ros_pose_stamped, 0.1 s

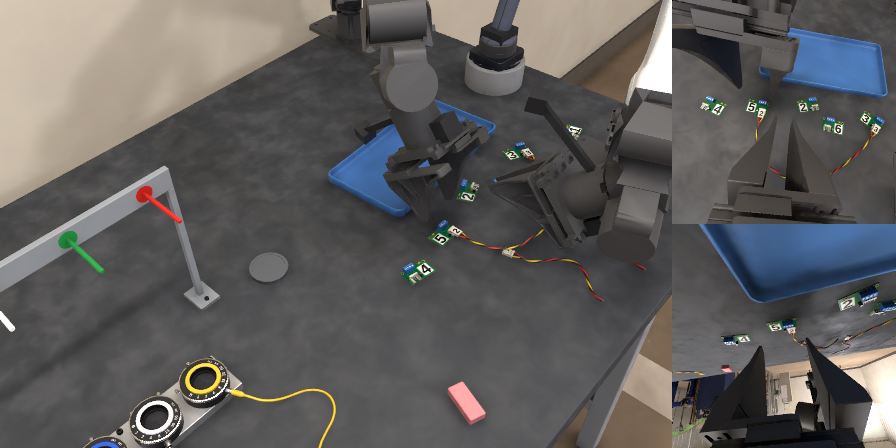R 355 178 48, -6 57 -82, -100 -9 1, 52. L 295 238 83, 18 -73 -66, -98 -16 -9, 18. Camera 871 606 652, -45 -56 -69, -74 67 -5
right_pose: {position: {x: 0.3548, y: 0.1781, z: 0.0485}, orientation: {x: -0.703, y: 0.644, z: 0.225, w: 0.202}}
right_gripper: {position: 0.0519}
left_pose: {position: {x: 0.2952, y: 0.2375, z: 0.0827}, orientation: {x: 0.681, y: -0.604, z: 0.340, w: 0.237}}
left_gripper: {position: 0.0178}

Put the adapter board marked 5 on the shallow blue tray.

right_pose: {position: {x: 0.3559, y: 0.1797, z: 0.0480}, orientation: {x: -0.706, y: 0.640, z: 0.225, w: 0.203}}
left_pose: {position: {x: 0.2983, y: 0.2421, z: 0.0845}, orientation: {x: 0.702, y: -0.561, z: 0.358, w: 0.254}}
